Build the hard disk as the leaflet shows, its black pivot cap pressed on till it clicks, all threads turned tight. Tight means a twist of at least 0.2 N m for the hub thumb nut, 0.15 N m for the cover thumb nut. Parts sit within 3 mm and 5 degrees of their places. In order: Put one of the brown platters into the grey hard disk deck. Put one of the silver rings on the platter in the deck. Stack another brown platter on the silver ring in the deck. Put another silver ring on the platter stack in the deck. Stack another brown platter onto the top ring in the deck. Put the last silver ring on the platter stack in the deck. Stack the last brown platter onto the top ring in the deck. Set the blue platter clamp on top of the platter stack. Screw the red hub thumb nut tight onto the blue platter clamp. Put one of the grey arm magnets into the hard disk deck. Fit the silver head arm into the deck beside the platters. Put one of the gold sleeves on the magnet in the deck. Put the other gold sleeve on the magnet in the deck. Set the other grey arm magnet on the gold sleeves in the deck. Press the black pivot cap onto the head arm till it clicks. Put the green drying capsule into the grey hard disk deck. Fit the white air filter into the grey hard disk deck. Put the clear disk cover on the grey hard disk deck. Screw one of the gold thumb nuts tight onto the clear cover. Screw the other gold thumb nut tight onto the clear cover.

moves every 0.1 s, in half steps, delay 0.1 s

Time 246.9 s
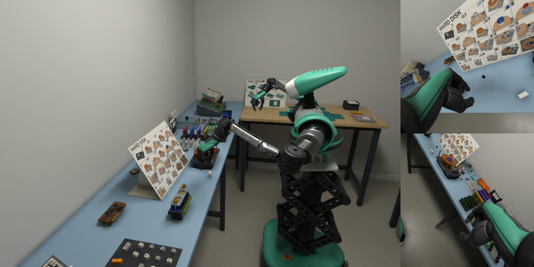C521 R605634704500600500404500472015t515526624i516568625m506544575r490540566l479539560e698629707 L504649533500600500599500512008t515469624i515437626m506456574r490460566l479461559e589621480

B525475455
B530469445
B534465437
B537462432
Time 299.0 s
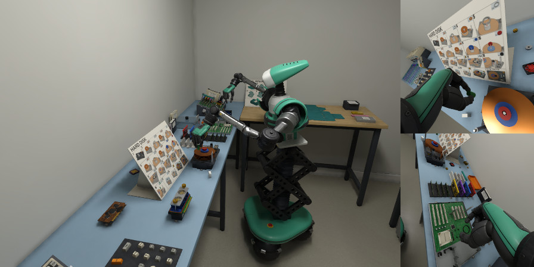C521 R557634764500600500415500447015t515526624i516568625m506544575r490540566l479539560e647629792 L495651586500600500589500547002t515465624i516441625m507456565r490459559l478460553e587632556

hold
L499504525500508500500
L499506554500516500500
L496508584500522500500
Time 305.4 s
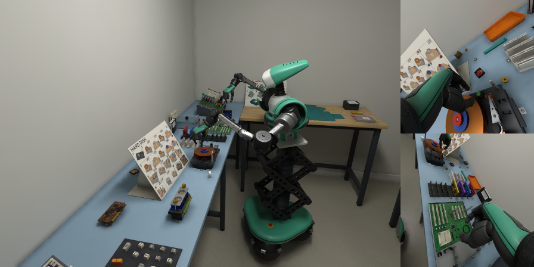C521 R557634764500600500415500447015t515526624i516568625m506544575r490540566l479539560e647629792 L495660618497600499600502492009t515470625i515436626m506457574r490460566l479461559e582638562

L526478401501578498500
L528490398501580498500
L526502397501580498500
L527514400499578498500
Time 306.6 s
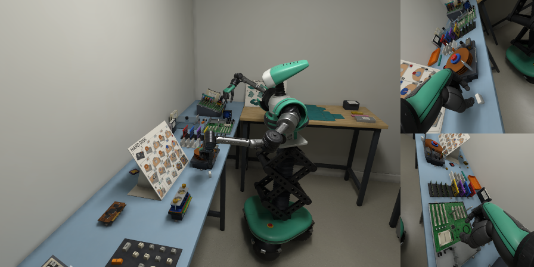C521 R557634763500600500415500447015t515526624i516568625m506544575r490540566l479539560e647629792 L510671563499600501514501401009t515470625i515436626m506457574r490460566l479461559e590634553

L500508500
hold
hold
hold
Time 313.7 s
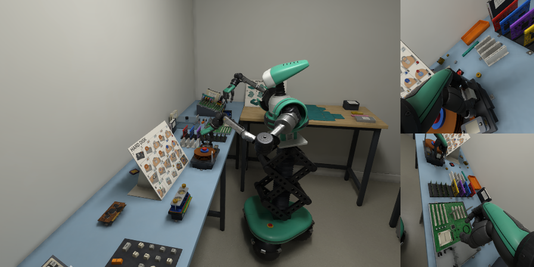C521 R557634764500600500415500447015t515526624i516568625m506544575r490540566l479539560e647629792 L507669632501600501597499477013t515474625i515435626m506455565r490458557l478458552e583641562

L500504500
L500506500
L500508500
L502508501
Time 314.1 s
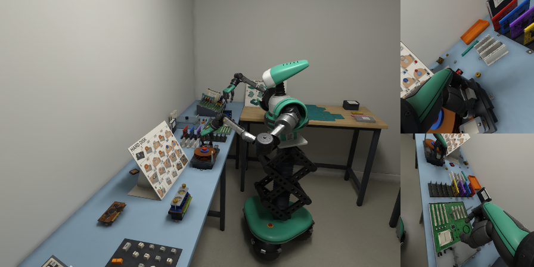C521 R557634764500600500415500447015t515526624i516568625m506544575r490540566l479539560e647629792 L507671632501600501597499477013t515474625i515435626m506455565r490458557l478458552e584641562

L502510501
L500508500
hold
hold
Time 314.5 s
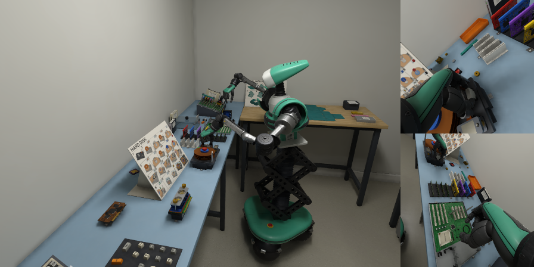C521 R557634764500600500415500447015t515526624i516568625m506544575r490540566l479539560e647629792 L508672632501600501597499477013t515474625i515435626m506455565r490458557l478458552e584642562

R474506503500504500500t500496500i500503500 Lt500494499i501506499
R443514509500510500500t500493500i500507500 Lt500498500i500502500
R413522512500514500500 L500500500t500501500i500499500
R392526514500518500500i499504500 L500492500t500502500
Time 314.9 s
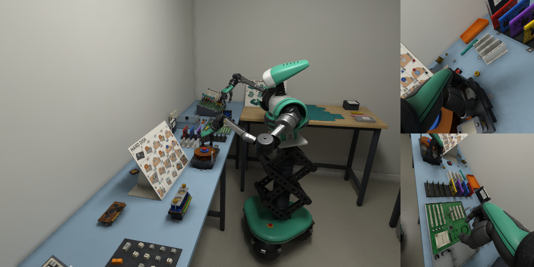C521 R552635764500600500414500450019t515523624i516570625m506544575r490540566l479539560e644626793 L508672632501600501597499477014t515474625i515434626m506455565r490458557l478458552e584642562

R381526516500520500500 L498472499t500502500i500498500
R379524517502522501500 L501448496t500502500i500498500e493476496
R378524519501522502500 L516428480500504500500t500504500i500495500m500500501r500501501l500501501e506466481
R379524517501522502500 L534418460500506500500t500502500m500500502r500500503l501502503e523464463
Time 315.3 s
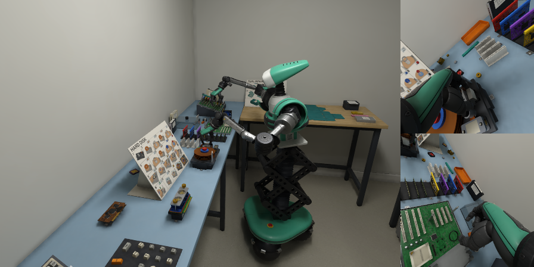C521 R528641768501600500407501462025t515519624i515574625m506544575r490540566l479539560e627618795 L508667632501600501597499477017t515476625i515432626m506455565r490458557l478458552e583640561

R380524517501520502500 L551420438500508500500m500500506r500500504l500501502
R380526517501520502500e405476475 L562428422500510500500m500500506r500501503l501502503
R379526517501522502500e404474464 L569436414500510500500m500500506r500500502l501502503
R379528517501522502500e397478452 L574444411500510500500m500500502r500500502
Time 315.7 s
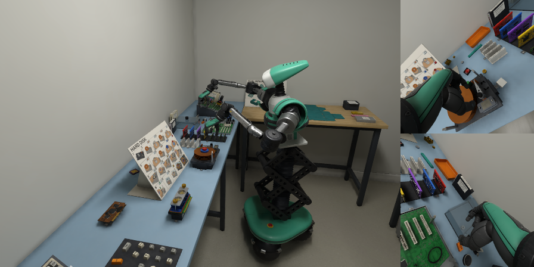C521 R502646772501600500403501476025t515519624i515574625m506544575r490540566l479539560e606613790 L517650620500600501596500471021t515478625i515428626m506456570r490458561l478460555e592632551

R380534517501522502500 L577452408501510498500m500500502r500500502l500500502
R387536517501522502500 L577456406501510498500r500500502
R409540513501518502500 L578462404501510498500r500500502l500500501
R437538509501514502500 L580466404501510498500m500501501l500500501
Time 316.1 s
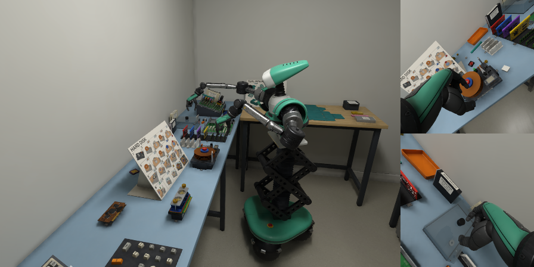C521 R477653775501600499400501492025t515519624i515574625m506544575r490540566l479539560e584610778 L533640601500600500593500464021t515478625i515428626m507456573r490459564l478462558e616622540

R467528507 L582470403500510500500r500501501
R489516503 L582474403500508500500r500501501l501499501e641440522
R499506502 L580480402500508500500e622466531
L577490406501510498500
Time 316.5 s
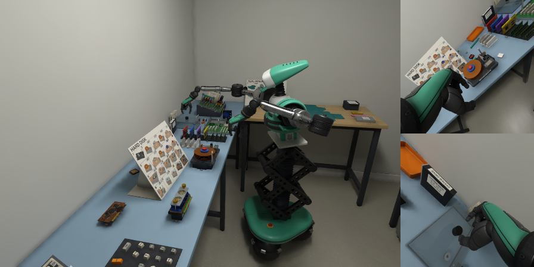C521 R468659776501600500400501498025t515519624i515574625m506544575r490540566l479539560e575613770 L550634580500600500591500458021t515478625i515428626m507457574r490459565l478461559e647607540

L562504422501508498500r500500501
L543514446501506498500
L521512471
hold
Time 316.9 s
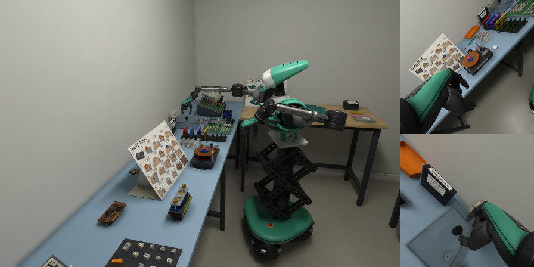C521 R468660776500600500400500498025t515519624i515574625m506544575r490540566l479539560e575613770 L564634564499600501588501453021t515478625i515428626m507457574r490460566l479461560e665605546

hold
hold
R502516501
R502532501499502502500
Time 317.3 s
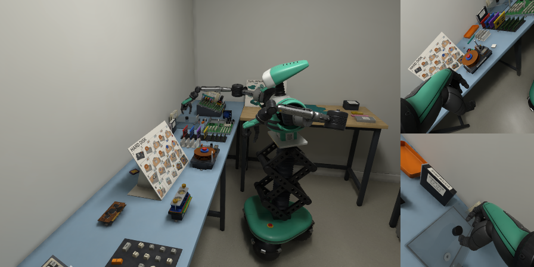C521 R468660776500600500400500498025t515519624i515574625m506544575r490540566l479539560e575613770 L564634563500600501588500452021t515478625i515428626m507457574r490460566l479461560e665605546

R502540501
R501536502
R500528500
R500518500
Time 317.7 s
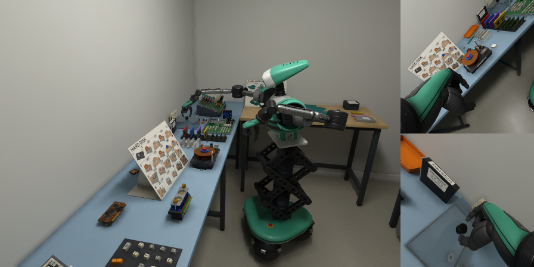C521 R468667777500600500400500499025t515519624i515574625m506544575r490540566l479539560e576616771 L564634563500600500588500452021t515478625i515428626m507457574r490460566l479461560e665605546

R501510498
hold
hold
hold
R500474500
